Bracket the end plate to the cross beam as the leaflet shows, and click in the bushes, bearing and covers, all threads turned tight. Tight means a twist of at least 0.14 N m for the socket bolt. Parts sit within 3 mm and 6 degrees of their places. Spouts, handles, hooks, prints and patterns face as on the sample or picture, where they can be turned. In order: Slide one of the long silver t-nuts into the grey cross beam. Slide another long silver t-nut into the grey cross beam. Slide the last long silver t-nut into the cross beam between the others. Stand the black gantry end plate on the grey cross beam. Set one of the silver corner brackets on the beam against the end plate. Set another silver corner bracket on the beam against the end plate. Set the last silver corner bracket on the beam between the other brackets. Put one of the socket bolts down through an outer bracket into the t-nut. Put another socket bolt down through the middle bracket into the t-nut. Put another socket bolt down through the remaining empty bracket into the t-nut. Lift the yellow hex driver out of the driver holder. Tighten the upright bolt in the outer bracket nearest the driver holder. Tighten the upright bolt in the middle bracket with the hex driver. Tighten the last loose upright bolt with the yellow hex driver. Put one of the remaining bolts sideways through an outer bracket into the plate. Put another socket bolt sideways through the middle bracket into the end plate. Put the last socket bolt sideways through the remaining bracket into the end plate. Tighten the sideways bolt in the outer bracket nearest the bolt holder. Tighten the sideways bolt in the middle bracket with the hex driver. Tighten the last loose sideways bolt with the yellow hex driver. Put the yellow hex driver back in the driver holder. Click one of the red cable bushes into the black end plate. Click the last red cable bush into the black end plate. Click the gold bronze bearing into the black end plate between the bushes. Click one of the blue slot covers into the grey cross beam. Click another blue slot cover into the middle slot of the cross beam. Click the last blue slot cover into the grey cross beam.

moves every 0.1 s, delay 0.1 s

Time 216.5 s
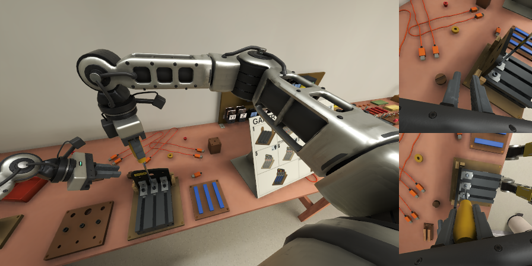C540 R457572314500600499558499418025e529523325 L428605321559570541557501418018e383566227

R500500501500513500500
R500500501500507500500
hold
hold
R499500501500497500500
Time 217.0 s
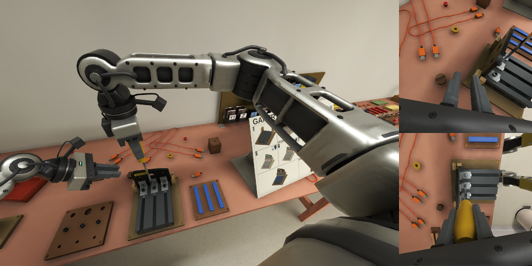C540 R457572314500600499546499411025e529523325 L428605321559570541557501418018e383566227

R499500501500492500500
R500498500500493500500
R500496500
R500494500
R500495500
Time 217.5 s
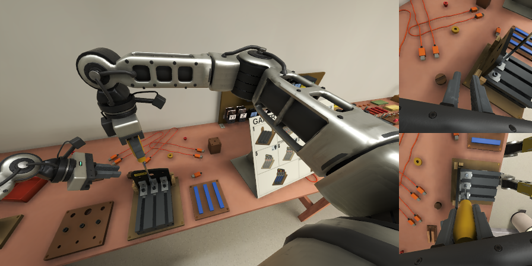C540 R457572315501600498552498415025e529523325 L428605321559570541557501418018e383566227

R500497499
hold
hold
hold
R500499500500499500500
R499498500500496500500
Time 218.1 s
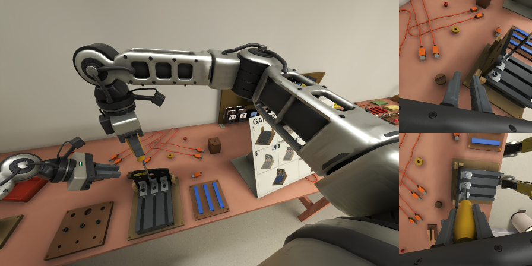C540 R457570315501600499552499415025e528522325 L428605321559570541557501418018e383566227

R498496499500488500500
R496496498500478500500
R494497498500465501500
R492498497500455501500
R491499497500450501500
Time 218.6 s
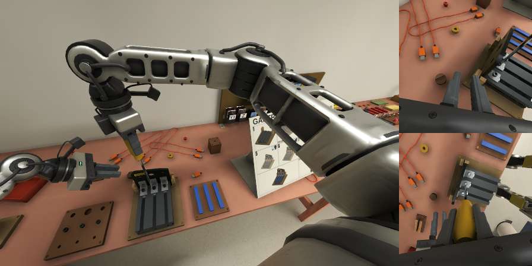C540 R456569314501600499577499436025e527522324 L428605321559570541557501418018e383566227

R491499497500448501500
R491500497500447501500
R491501496500447501500
R491502496500451500500
R492501497501458500500
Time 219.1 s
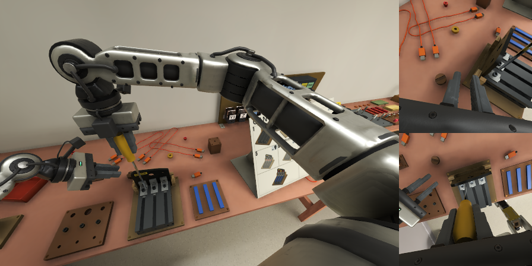C540 R451569312500600499597500526025e522524323 L428605321559570541557501418018e383566227

R495501498501470501500
R497501499500482501500
R499500500500492500500
hold
R500500500500499500500
